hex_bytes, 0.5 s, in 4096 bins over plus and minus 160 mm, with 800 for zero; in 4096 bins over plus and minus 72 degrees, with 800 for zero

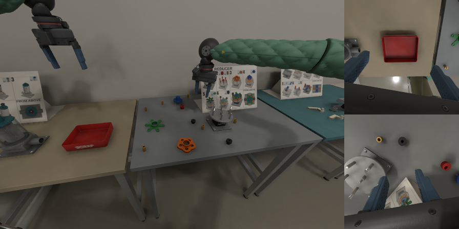R 160 269 571, 0 100 -1, -86 0 51, 48. L -418 111 497, 0 100 0, 100 0 -8, 110. Base. Camera 451, 0 58 81, 100 0 0

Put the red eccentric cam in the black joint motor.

5D6C39B098067FA9749088017FC802800800800000800800801
